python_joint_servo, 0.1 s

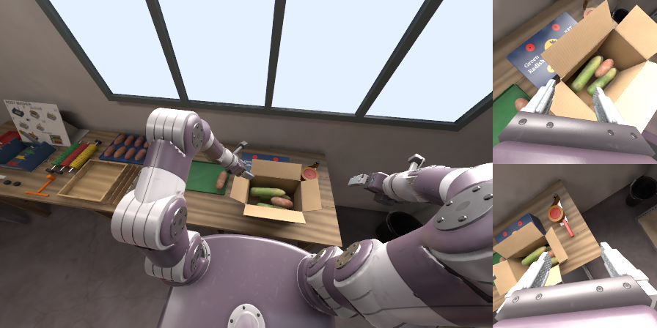R joints 41 -7 3 137 32 27 135, 331 -354 421, 45 -8 -89, -34 -94 -9, 94. L joints -2 12 42 100 80 28 54, 457 70 268, 29 -47 -83, -83 -56 3, 72. Torso joints 838. Base. Head 8 53. Camera 15 10 906, 60 8 -80, 14 -99 0
right.servo_j([0.714, -0.125, 0.048, 2.397, 0.551, 0.468, 2.349])
right.gripper.move(0.094)
left.servo_j([-0.039, 0.205, 0.735, 1.748, 1.394, 0.487, 0.935])
left.gripper.move(0.072)
torso.move(0.838)
base.move(0.000, 0.000, 0.000)
head.move(0.138, 0.919)

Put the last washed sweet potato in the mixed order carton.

right.servo_j([0.713, -0.126, 0.048, 2.397, 0.549, 0.466, 2.352])
left.servo_j([0.089, 0.168, 0.754, 1.787, 1.474, 0.485, 0.986])
left.gripper.move(0.073)
